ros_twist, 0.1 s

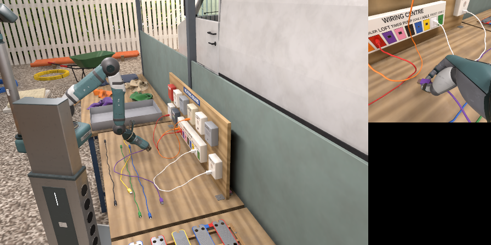R 279 -371 82, 66 -8 -75, -40 -88 -26, 5, tips 16 32 124, 16 59 125, 7 45 62. Base. Camera -1276 -939 964, 90 19 -40, 19 -98 -4

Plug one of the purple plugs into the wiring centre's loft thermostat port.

twist: {linear: {x: -0.029, y: -0.026, z: 0.000}, angular: {x: 0.00, y: 0.00, z: -0.14}}
gripper: {position: 0.000}
thumb: {thumb_x: 0.000, thumb_y: 0.000, thumb_z: 0.000}
index: {index_x: 0.000, index_y: 0.000, index_z: 0.000}
middle: {middle_x: 0.000, middle_y: 0.000, middle_z: 0.000}
cmd_vel: {linear: {x: 0.000, y: 0.000}, angular: {z: 0.08}}
